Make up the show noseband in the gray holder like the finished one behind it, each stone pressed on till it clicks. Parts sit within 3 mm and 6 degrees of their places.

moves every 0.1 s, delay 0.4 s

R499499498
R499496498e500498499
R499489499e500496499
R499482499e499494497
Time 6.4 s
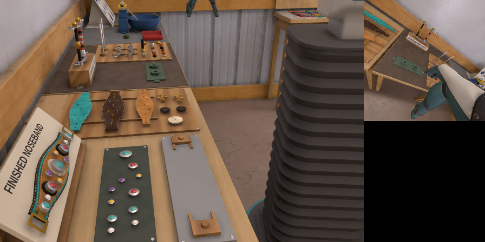C527 R524562624500600500400500507096t515488623i521606624m504606625r487607622l472604602e627522642

R499482499e499496496
R500489498e500498498
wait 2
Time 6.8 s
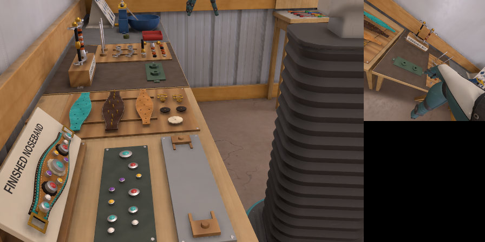C527 R524560624500600500400500507096t515488623i521606624m504606625r487607622l472604602e627521641

hold
hold
hold
hold
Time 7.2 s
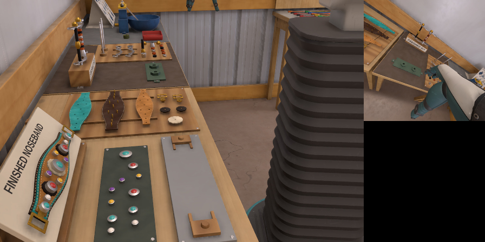C527 R524556624500600500400500508096t515488623i521606624m504606625r487607622l472604602e627521640

B500500504
B500499512
B500498520
B500497527
B500496535
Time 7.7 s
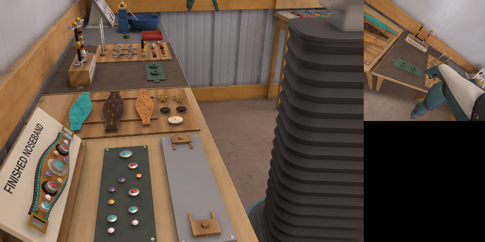C527 R524556624500600500400500507096t515488623i521606624m504606625r487607622l472604602e627521640

B499495542
B499495549
B500494555
B500493561
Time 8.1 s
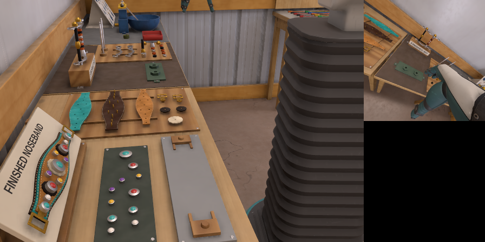C527 R517556618500600500400500501096t515488623i521606624m504606625r487607622l472604602e620521641

B500493567
B500493570
B500492575
B500491578
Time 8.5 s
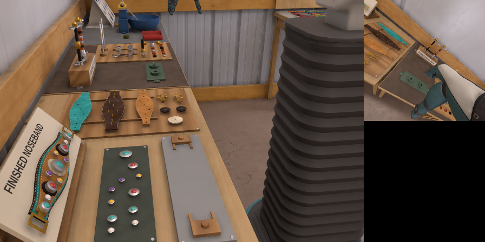C527 R504556603500600500401500486096t515488623i521606624m504606625r487607622l472604602e603521641

B500491580
B500491582
B500491584
B500491585
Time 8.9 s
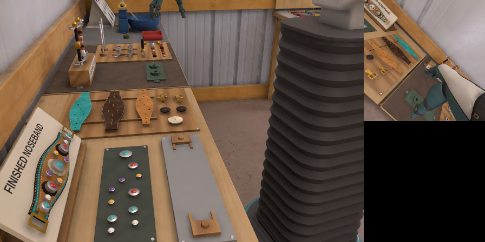C527 R488556577500600500406500465096t515488623i521606624m504606625r487607622l472604602e577521636

B500491584
B500492583
B500492580
B499492578
